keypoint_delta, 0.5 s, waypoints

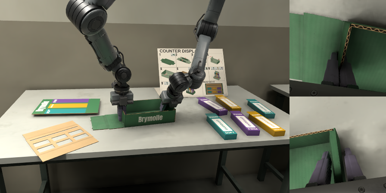R 117 454 1076, -18 82 55, 96 1 30, 30. L -90 466 983, 0 100 0, 96 0 29, 6. Base. Camera 481, 1 34 94, 100 -3 0

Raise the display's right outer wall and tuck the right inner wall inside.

R502514497499489515499488514 L502501500527500509473500493 B500500500
